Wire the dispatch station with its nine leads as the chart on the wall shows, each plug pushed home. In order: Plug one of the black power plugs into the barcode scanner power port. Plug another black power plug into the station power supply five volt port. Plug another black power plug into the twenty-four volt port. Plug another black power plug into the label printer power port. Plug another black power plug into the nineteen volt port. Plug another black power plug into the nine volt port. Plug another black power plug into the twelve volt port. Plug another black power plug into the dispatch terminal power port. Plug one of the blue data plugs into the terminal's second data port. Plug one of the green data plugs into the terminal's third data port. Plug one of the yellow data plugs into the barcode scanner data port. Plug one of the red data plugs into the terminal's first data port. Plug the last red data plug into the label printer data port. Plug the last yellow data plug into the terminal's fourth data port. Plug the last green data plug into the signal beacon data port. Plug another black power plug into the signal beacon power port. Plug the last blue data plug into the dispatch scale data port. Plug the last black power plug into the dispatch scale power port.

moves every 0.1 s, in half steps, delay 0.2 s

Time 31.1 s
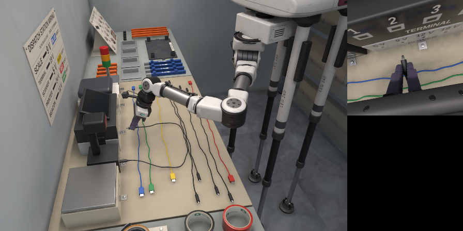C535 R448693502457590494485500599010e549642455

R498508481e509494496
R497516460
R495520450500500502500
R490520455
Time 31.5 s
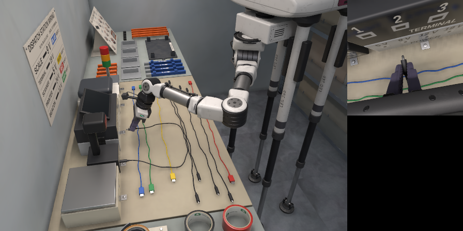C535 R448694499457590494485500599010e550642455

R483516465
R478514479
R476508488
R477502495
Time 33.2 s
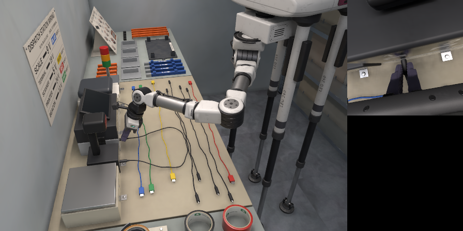C535 R439699489457590493485500599010e547643456

R500498500500500500500
hold
hold
hold
R500500500
hold
hold
hold
R500500500500500500513
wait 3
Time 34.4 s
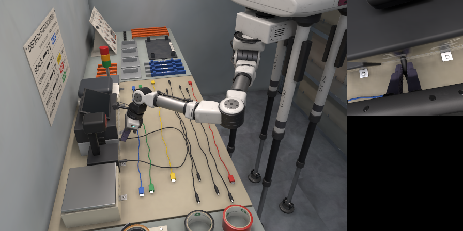C535 R439699489456590493485500599010e548644456

hold
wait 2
R504494499
R516470500
R536446496500494500497
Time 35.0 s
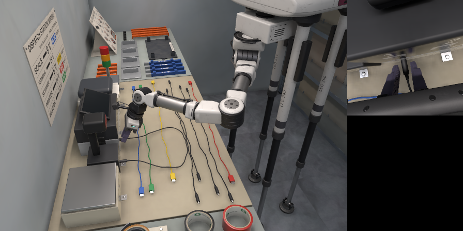C535 R439699489456590493485500599023e547644456

R566452482500484500500e554474480
R592474466500476500500e584486476
R606492453500470500500e597496480
R605498445500466498500e600500484
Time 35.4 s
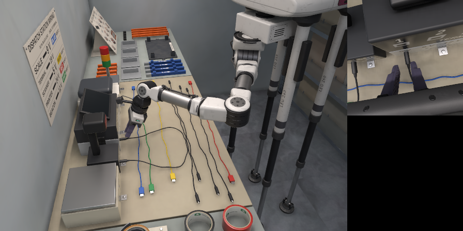C535 R446691488456590491480500598023e554640453

R599502439500462498500e593498491
R591502435500460498500
R582500431500458500500
R576500429500458500500e571502504
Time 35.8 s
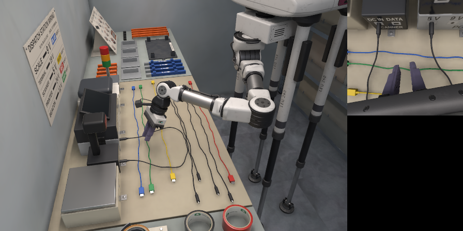C535 R468690477460590481457500590020e574640450

R570502430500460498500e565500505
R568502430500460498500e556496507
R568500430500460500500e557498509
R568500430500460500500e555500511
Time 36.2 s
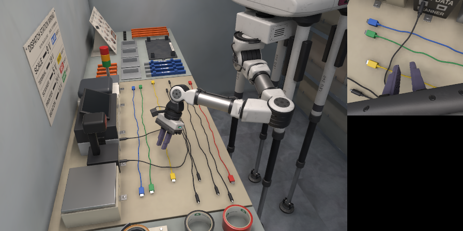C535 R482690464466590471435500576020e589640451

R570500430500458500500e551498512
R568500430500458500500
R566500429500460498500
R562502430500460498500
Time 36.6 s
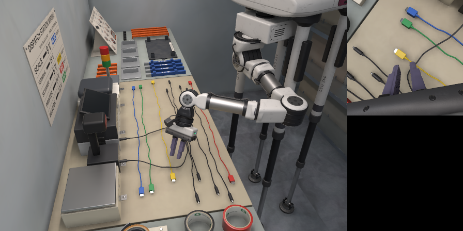C535 R498690448477590462414500552020e601640453

R556506429500460500500e522502509
R547512429500460500500e513502505
R535516428500460500500e498502500
R521520427500460500500
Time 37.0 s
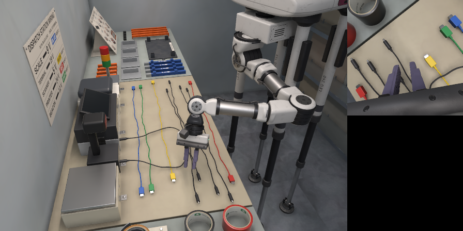C535 R511690433489590458403500525020e608641455

R506524432500464500500
R498526440500468500500
R494518464498482500500
R497506487498494500500
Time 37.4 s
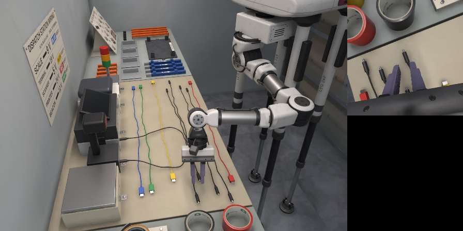C535 R516694420500590457400500500020e605643455

hold
R500498500500500500500
R500500500
R500504500
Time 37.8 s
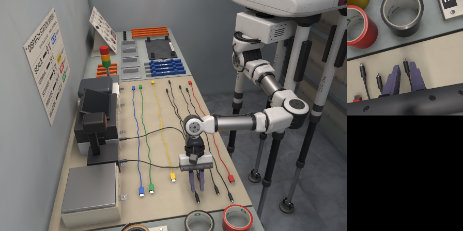C535 R515697413505590457401500488020e602644454

R501522502500496500500
R501540502500494500500e495518503
R500542500e495518503
R500534500502498500500e498512501
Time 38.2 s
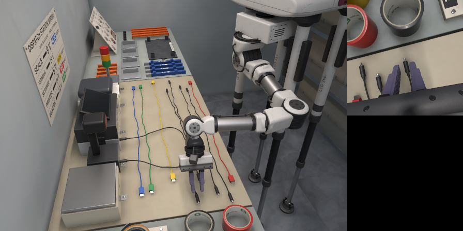C535 R515698413506590457401500487020e602645454

R500528500
R500526500
R500516500
R500506502
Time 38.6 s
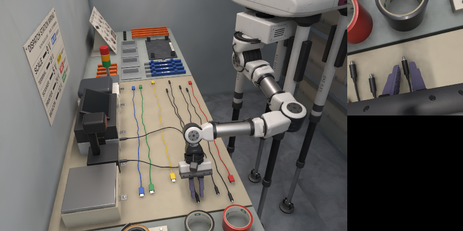C535 R515706414507590458401500485020e601648454

hold
R500504502500500500480
hold
hold
hold
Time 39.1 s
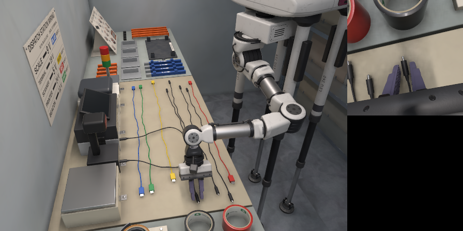C535 R515707414507590457401500485020e601649455

hold
hold
R498472500
R497438503e499470494
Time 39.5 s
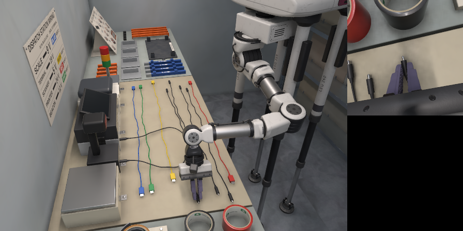C535 R515707414507590457401500485010e601649455

R491410512500504500500e500456492
R484404523500510500500e498452491
R475402535500516500500e496450491
R469404546500520500500e490452491
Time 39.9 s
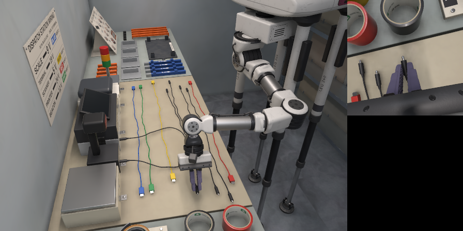C535 R514694415506590457401500487010e601644454

R460412558500526500500e483456492
R453424569500530500500
R444448579500534500500
R439470586500536500500e459484492
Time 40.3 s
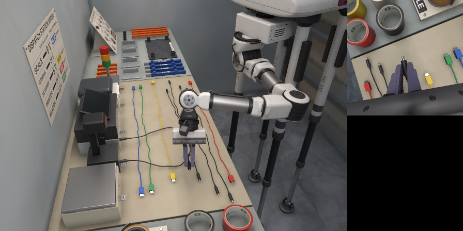C535 R507675426498590457400500503010e599634452

R438494590500538500500e461492493
R437510592500540500500
R437520594500540500500
R437522594500540500500e443510497
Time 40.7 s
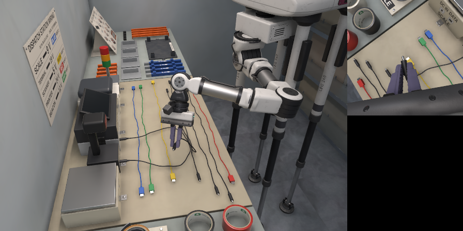C535 R495670444487590458404500529010e591630450

R437524594500540500500e443506497
R437522594500540500500e441510498
R437524594502540500500e434514503
R437520594502540500500e436510503
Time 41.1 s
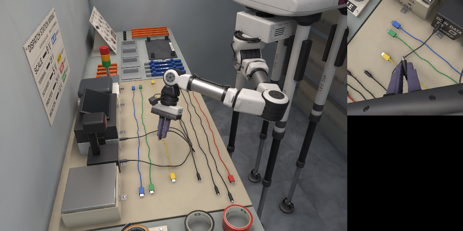C535 R483674461477590462415500552010e580632449

R439522595500540500500e428510508
R439522595500540500500e430512510
R439522595500538500500e427508514
R439524595501538502500e428510518
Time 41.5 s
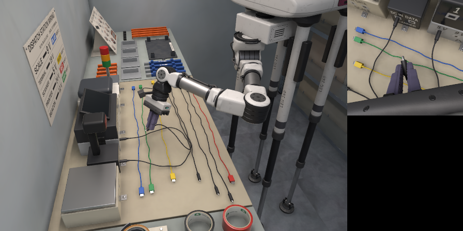C535 R470678481468590470433500574010e566635450

R441528595500538502500e429516520
R441530593500538500500e429516524
R447532586500536500500e437516524
R451534579502534500500e445518524
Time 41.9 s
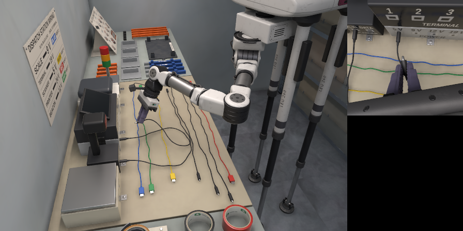C535 R456684503460590482459500591010e550637454

R457532568501528502500e451516525
R466532556500522500500
R480520532500514500500
hold
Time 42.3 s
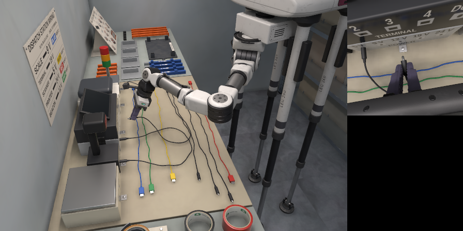C535 R446691519457590491481500598010e538640459

hold
hold
hold
hold
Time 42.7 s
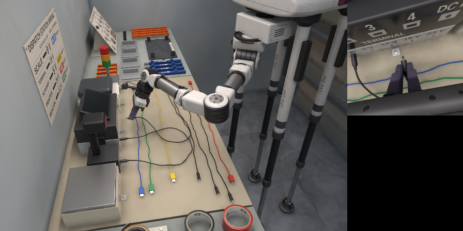C535 R445693521457590493485500599010e535642461

hold
R502500500
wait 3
R491506529
R482514559
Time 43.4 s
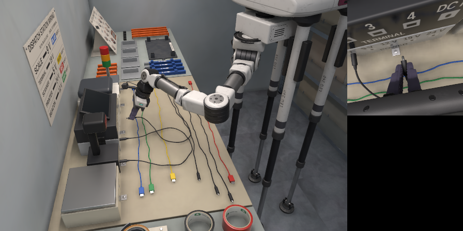C535 R445693521457590493485500599010e535642461

R476520577e439512541
R473522572500500502500e443510542
R469518554e452506538
R468516533
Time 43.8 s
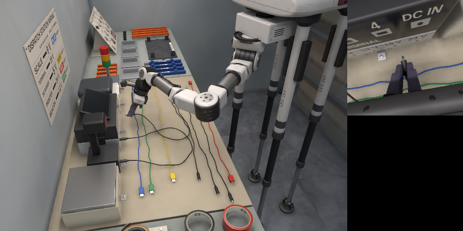C535 R441696533457590493485500599010e527643466

R468508513
R473504502
R476498496
R478500497
